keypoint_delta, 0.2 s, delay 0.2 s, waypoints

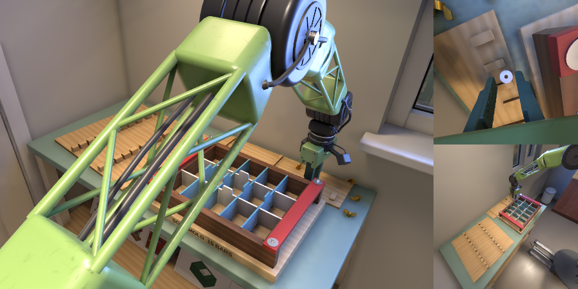R 278 604 729, -2 100 -4, -67 -5 -74, 31. Base. Camera 632, 1 55 84, 100 -3 0

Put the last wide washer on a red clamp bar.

R501520499484500491504500513 B500500500
